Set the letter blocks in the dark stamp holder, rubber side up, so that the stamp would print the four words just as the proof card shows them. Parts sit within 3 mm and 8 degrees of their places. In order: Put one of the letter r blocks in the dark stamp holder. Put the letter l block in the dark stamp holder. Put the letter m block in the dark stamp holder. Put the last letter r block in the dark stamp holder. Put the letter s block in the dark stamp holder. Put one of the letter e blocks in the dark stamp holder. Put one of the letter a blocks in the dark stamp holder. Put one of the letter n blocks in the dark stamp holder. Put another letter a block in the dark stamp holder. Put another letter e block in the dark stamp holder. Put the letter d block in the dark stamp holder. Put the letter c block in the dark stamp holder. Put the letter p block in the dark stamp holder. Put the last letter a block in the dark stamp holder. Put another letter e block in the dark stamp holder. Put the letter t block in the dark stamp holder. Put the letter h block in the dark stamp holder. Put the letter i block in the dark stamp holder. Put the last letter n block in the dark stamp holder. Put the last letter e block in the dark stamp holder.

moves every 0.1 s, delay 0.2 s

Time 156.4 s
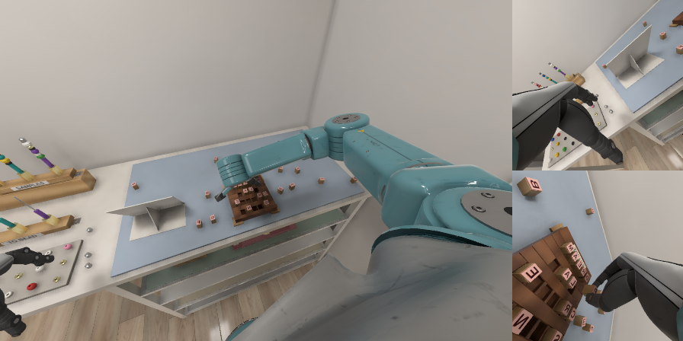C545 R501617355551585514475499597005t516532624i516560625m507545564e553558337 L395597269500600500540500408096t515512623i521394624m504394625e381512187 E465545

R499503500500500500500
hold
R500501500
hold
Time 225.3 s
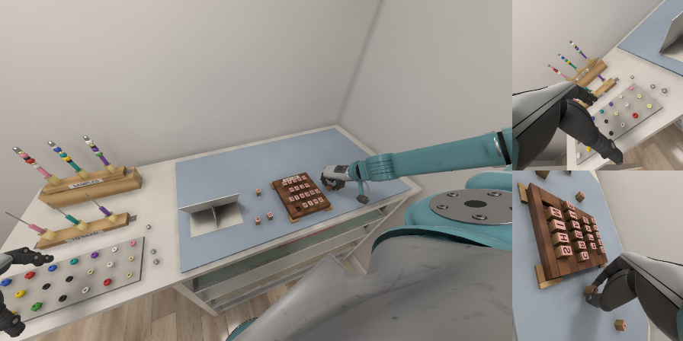C545 R570627358518596521424500565004t515532624i517560625m507543570e617530297 L395597268500600500540500408096t515512623i521394624m504394625e381512187 E465545

R492479500500482500500
R488488500500476500500m500500497
R485495499500472500500
R484499498500469500500m500500497
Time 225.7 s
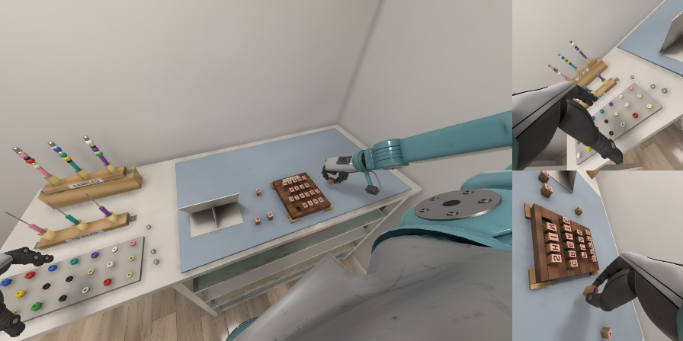C545 R568617358515596524415500553004t515532624i516560625m507544567e615519298 L395597268500600500540500408096t515512623i521394624m504394625e381512187 E465545

R485501496500467500500
R485501494499467500500
R485501493499467500500m500501499
R485501493499467500500
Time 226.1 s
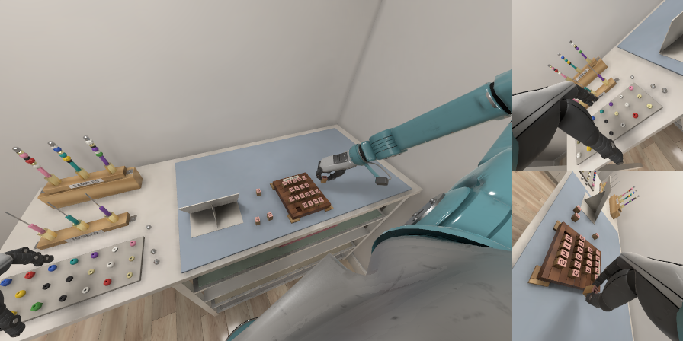C545 R561616358503596529401500510004t515532624i516560625m507544564e604511309 L395597268499600500540500408096t515512623i521394624m504394625e381512187 E465545

R486500492500467500500
R486500491500467500500
R487500490500467500500
R487500490499467500500
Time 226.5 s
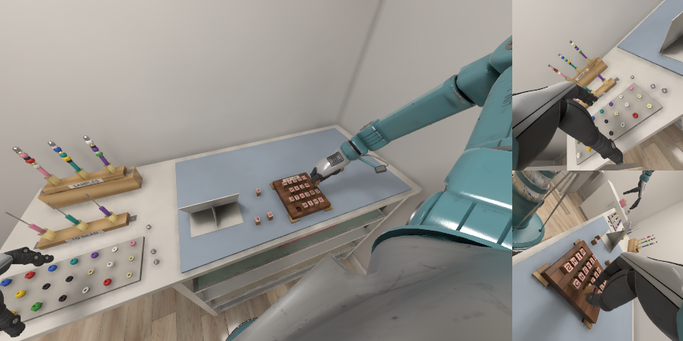C545 R554616355490596526408501461005t515532624i516560625m507545563e597512317 L395597268500600500540500408096t515512623i521394624m504394625e381512187 E465545

R487500489500467500500
R487500487500467500500
R487500486500467500500e475499515
R488500485499467500500
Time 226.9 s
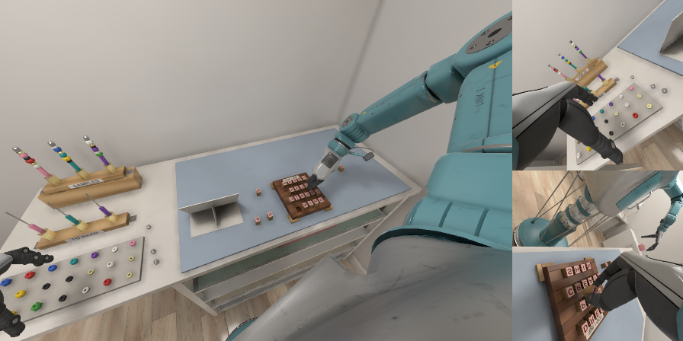C545 R548616350478596518438501421005t515532624i516560625m507545563e590514323 L395597268500600500540500408096t515512623i521394624m504394625e381512187 E465545

R488500484499467500500
R488500483500467500500
R489500483500469500500
R491500484500473500500
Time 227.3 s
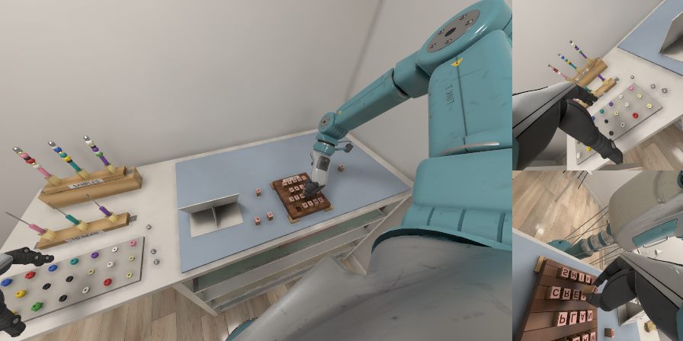C545 R542616343473596504484500401005t515532624i516560625m507545563e579514329 L395597268500600500540500408096t515512623i521394624m504394625e381512187 E465545

R493500487500479500500
R495500490500484500500
R497502493500490500500e497503502
R498505497500495500500e503507502
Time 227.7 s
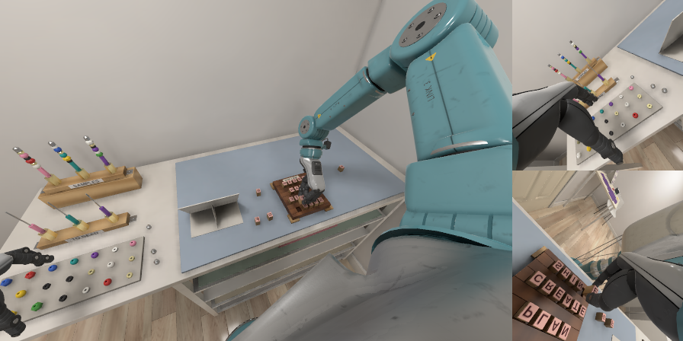C545 R538617335473596493525500403005t515532624i516560625m507545563e569512332 L395597268500600500540500408096t515512623i521394624m504394625e381512187 E465545

hold
R500503500
hold
hold
